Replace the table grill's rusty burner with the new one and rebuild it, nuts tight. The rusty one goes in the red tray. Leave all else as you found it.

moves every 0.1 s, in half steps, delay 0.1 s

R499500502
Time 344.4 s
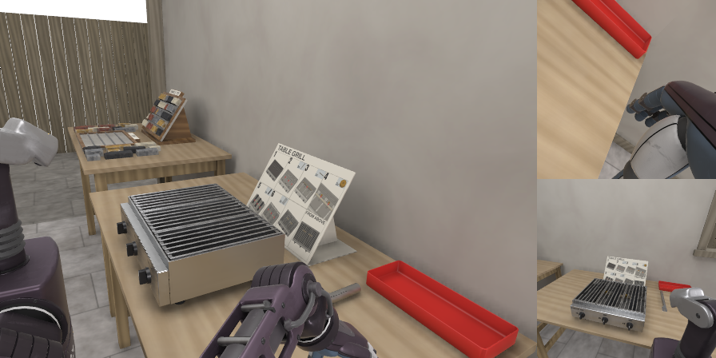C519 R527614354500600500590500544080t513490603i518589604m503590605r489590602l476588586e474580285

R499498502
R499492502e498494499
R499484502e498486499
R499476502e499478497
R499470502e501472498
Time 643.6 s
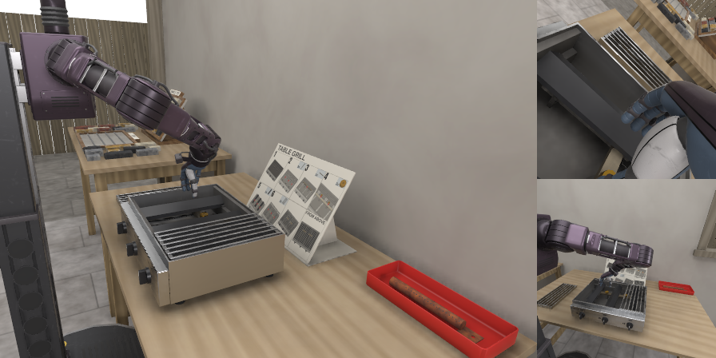C519 R443603516500600500445500584056t513505604i518574606m504574605r490574603l477576591e438531442

R440498601e534528570
R440498601
R440498604
R439500603498500499500
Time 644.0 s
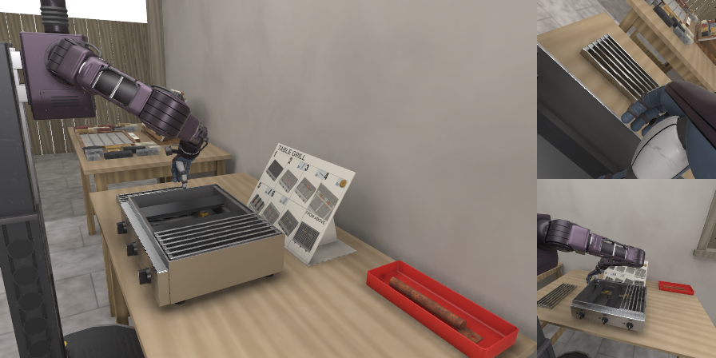C519 R431603537500600500445500584056t513505604i518574606m504574605r490574603l477576591e445537457

R439502603
R440506601
R440512601
R441520600
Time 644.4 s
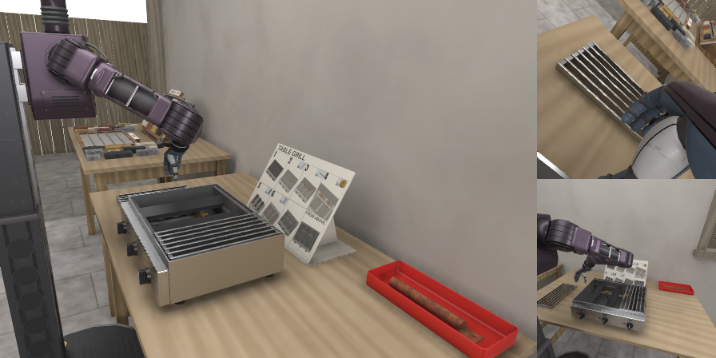C519 R418603558500600499445501584056t513505604i518574606m504574605r490574603l477576591e448546477

R441524600
R439526599
R439528599
R443528596e458524599
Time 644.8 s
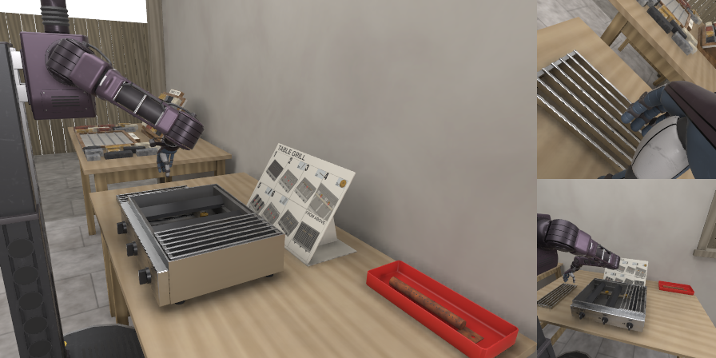C519 R406608578500600499445501584056t513505604i518574606m504574605r490574603l477576591e444554499

R442528598e451518599
R442528598e443516596
R453522577
R477512537
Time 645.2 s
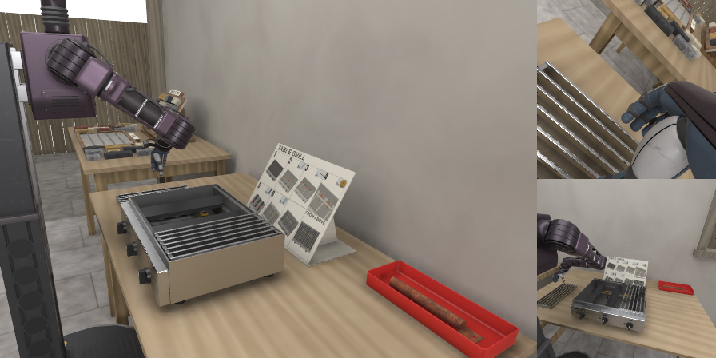C519 R394614599500600499445501584056t513505604i518574606m504574605r490574603l477576591e433559520

R495504509
hold
hold
hold
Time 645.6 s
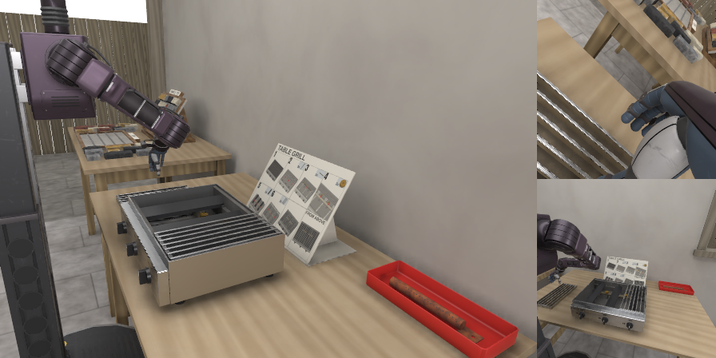C519 R391615603500600499445501584056t513505604i518574606m504574605r490574603l477576591e430559525

hold
R500502500
hold
R500502500
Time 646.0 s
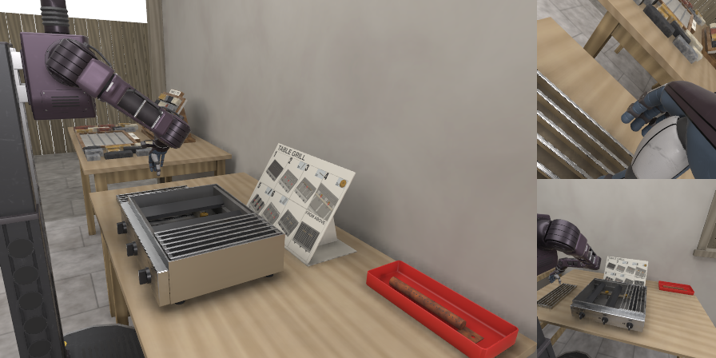C519 R392615603500600499445501584056t513505604i518574606m504574605r490574603l477576591e430559525

hold
hold
hold
R498540499
R498580499
